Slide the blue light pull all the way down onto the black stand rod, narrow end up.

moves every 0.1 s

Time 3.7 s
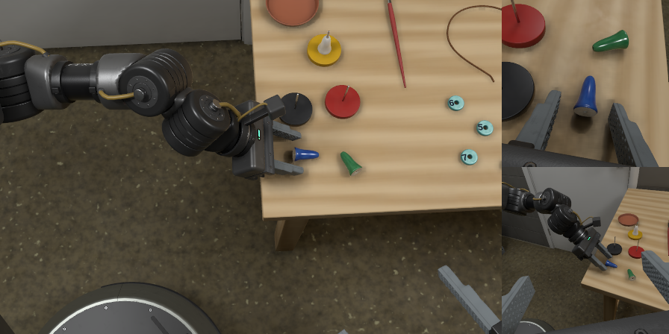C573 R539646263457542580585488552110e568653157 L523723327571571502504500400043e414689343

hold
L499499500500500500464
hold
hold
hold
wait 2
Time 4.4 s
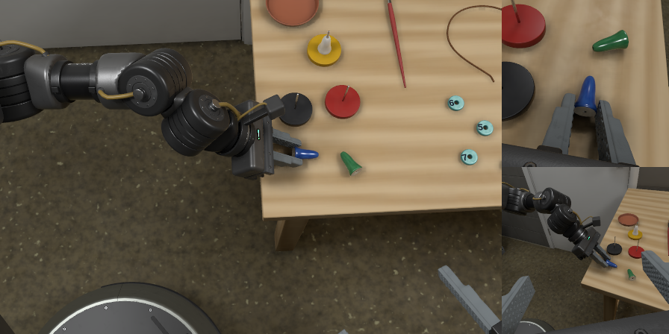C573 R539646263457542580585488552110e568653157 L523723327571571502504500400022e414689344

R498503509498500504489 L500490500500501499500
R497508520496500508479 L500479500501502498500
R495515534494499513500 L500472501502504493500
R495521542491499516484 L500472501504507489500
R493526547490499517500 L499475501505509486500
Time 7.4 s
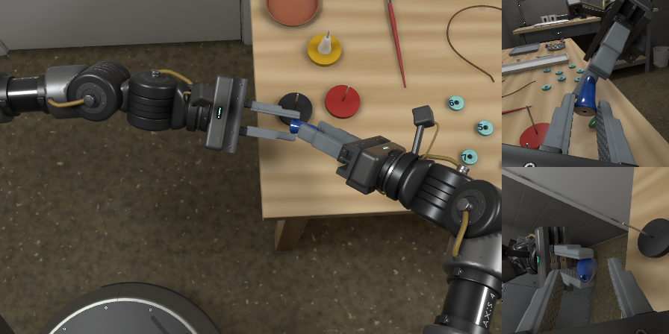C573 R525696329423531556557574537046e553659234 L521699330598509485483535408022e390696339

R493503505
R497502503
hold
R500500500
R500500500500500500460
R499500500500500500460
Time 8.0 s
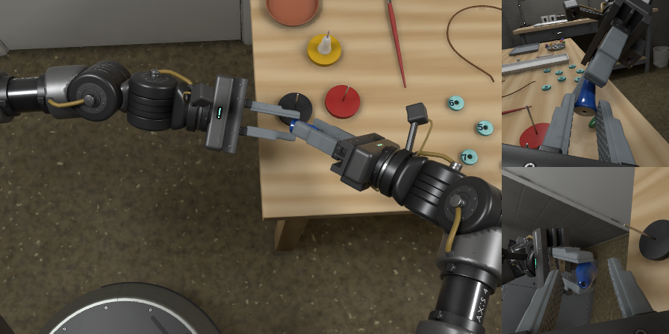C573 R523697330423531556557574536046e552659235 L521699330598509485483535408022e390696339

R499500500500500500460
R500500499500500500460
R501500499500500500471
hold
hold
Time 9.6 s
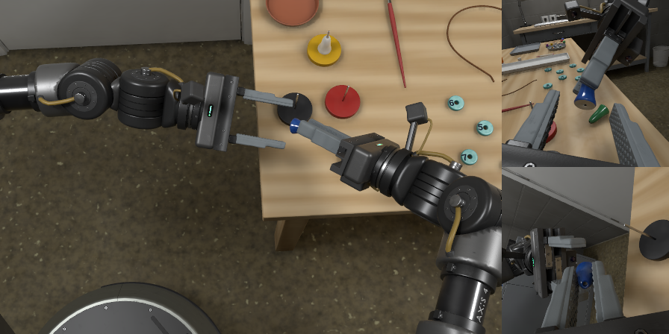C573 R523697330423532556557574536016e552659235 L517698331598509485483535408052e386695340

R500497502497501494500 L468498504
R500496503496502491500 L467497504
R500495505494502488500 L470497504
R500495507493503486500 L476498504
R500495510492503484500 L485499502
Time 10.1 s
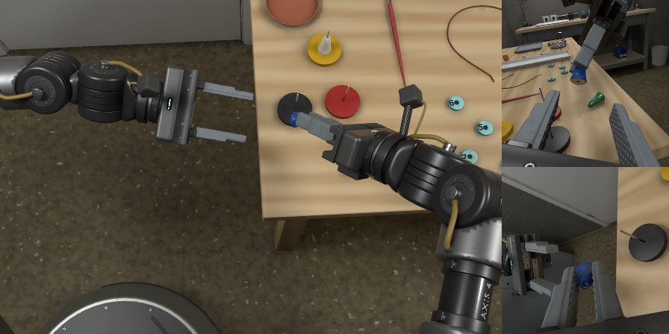C573 R523695333433550555571565528016e553656235 L502697333598509485483535408052e372690341

R499498512491503483500 L493500501
R499499513491503482500
R498500513491503483500
R499501514491503483500
R499502514491503483500
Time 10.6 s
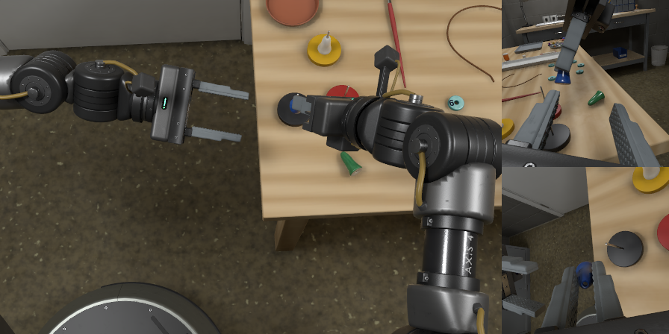C573 R523695339453574548588545516016e550646244 L501697333598509485483535408052e370690341

R499504514491502483500
R499505514490503483500
R500506513490503483500
R499506512491503483500
R499508511491502483500
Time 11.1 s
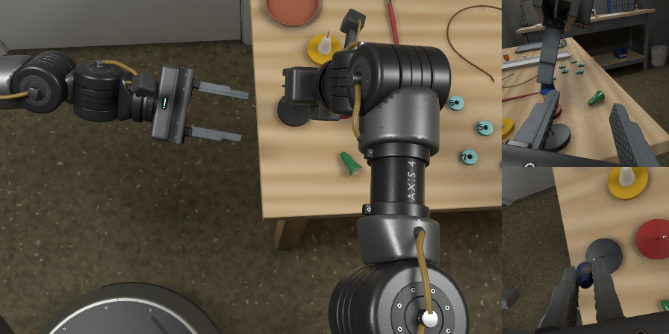C573 R522698346479591536598520506016e537633259 L501697333598509485483535408052e370690341

R499509509490502483500 L500499500
R500509507491502485500
R500507504493502488500
R501504502496501492500
R501501501498500496500
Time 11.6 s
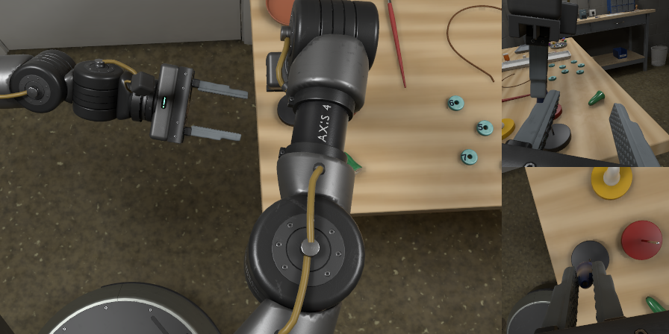C573 R522701348499597526600501503016e515627271 L501697333598509485483535408052e370690341

hold
hold
hold
hold
R499501501500500499500e504498498
R499504500e506499498
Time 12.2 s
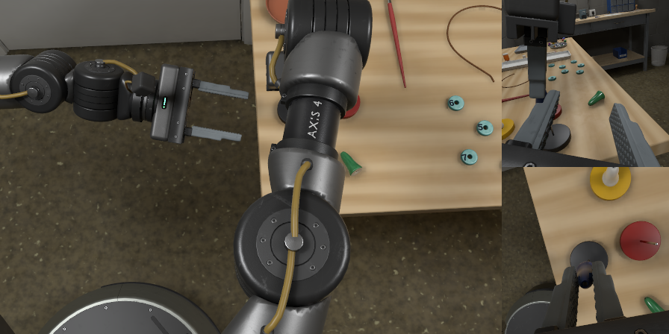C573 R522701349499597526600500503016e512627272 L501697333598509485483535408052e370690341

R499506499e503501499
R500507499e502502500
R500507500e500502500
R500506500e501503500
R499506500e501503500
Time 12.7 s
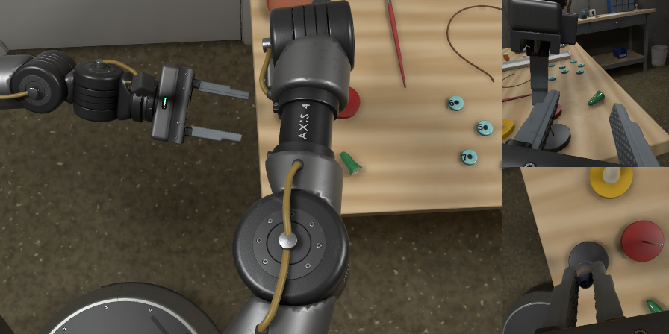C573 R522705349500597525600499503016e513627272 L501697333598509485483535408052e370690341

R500506500e500503500
R500506500e500502500
R500506499e501503500
R500506500e500502500
R500506500e501501500
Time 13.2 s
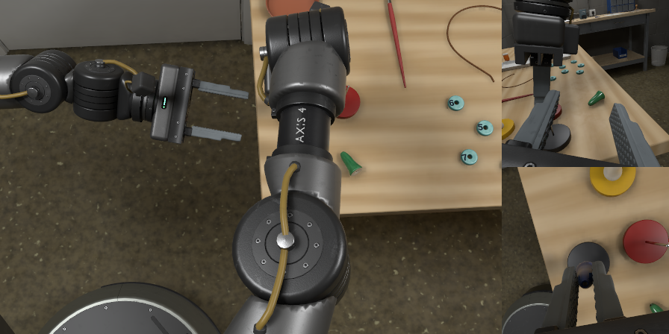C573 R522708349500597525600499503016e514629272 L501697333598509485483535408052e370690341

R500506500
R500505500
R500506500
R500506499e502502500
R500506499e503501499
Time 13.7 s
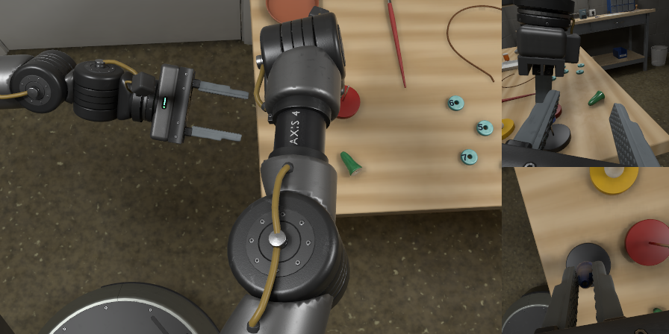C573 R522711349500597525600499503016e513630272 L501697333598509485483535408052e370690341

R500506499e503500499
R500506500e501500500
R500506500e501500500
R500506500e501500500
R500505500e502498500
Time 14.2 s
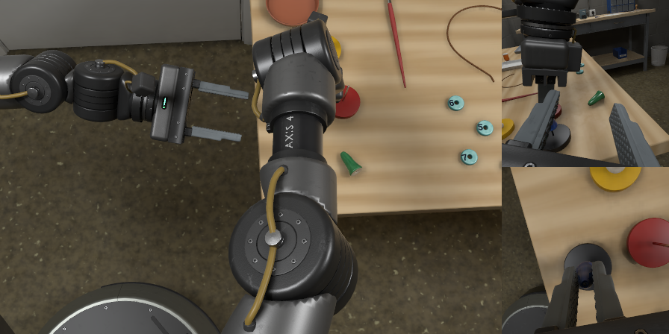C573 R522714349500597525600499503016e514630271 L501697333598509485483535408052e370690341

R500506500e502498500
R500506500e502497500
R500506500e501498500
R500505499e502498499
R500504499
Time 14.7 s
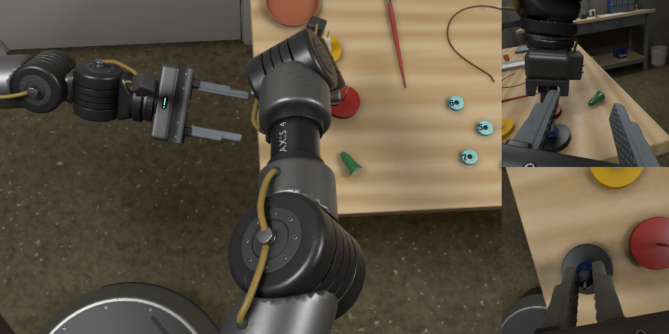C573 R522717349500597525600499503016e515629271 L501697333598509485483535408052e370690341

R501504499
R500505499
R500505499
hold
R500502499
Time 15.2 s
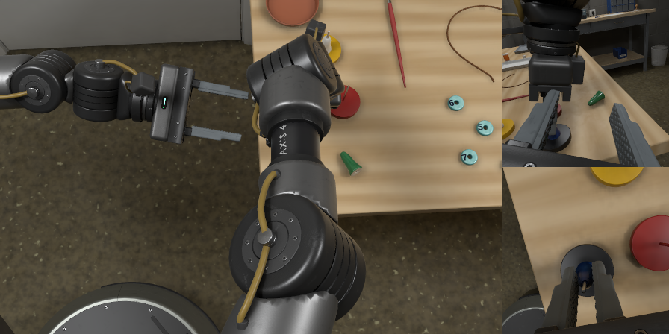C573 R522719348500597526600499503016e515630271 L501697333598509485483535408052e370690341

hold
hold
R500500500500500500500
hold
hold
hold
R500500500500500500524
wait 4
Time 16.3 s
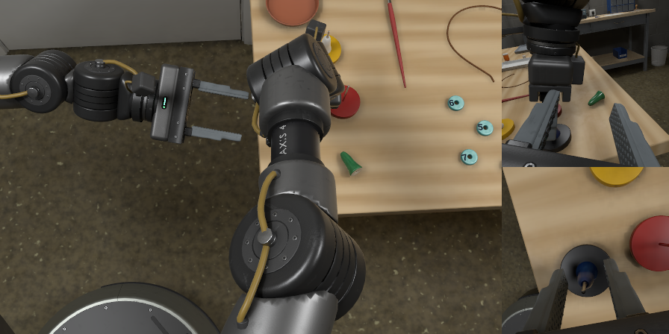C573 R522719349500597525600499503040e515630271 L501697333598509485483535408052e370690341

hold
R500497499
R500491497
R500481495
R501468493
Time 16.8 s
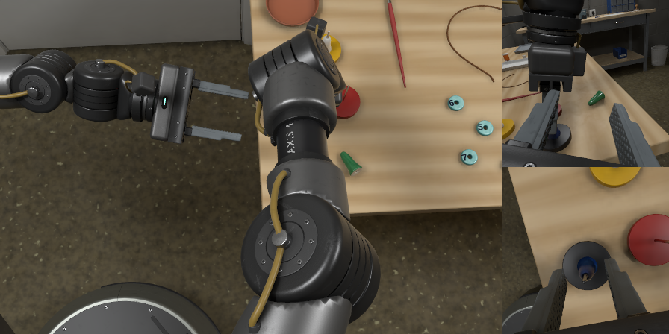C573 R522714347500597526600499503040e517627270 L501697333598509485483535408052e370690341

R501459492
R500456493
R499459494
R500466496
R501477497
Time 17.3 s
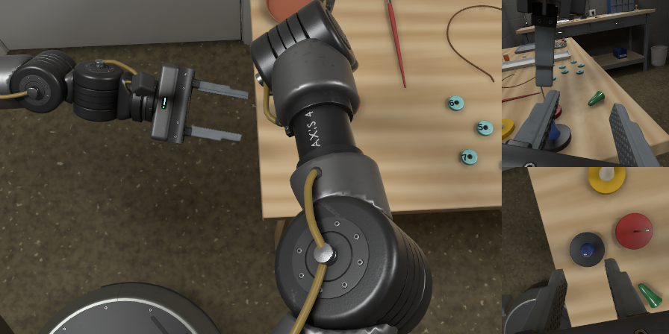C573 R522696345500597526600499503040e524611267 L501697333598509485483535408052e370690341

R500489498
hold
hold
hold
hold
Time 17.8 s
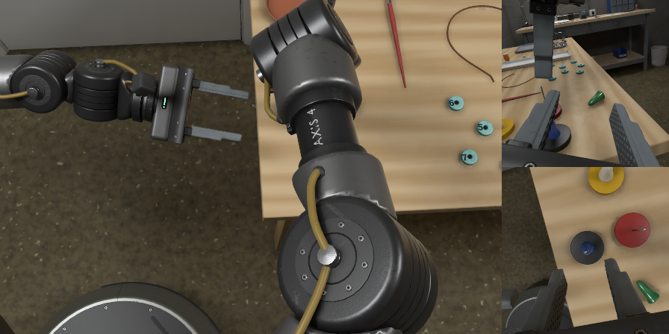C573 R522693344500597525600499503040e524609266 L501697333598509485483535408052e370690341

hold
hold
hold
hold
hold
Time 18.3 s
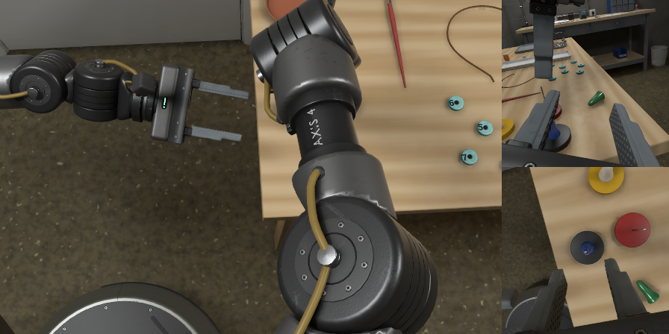C573 R522693344500597525600499503040e524609266 L501697333598509485483535408052e370690341

done
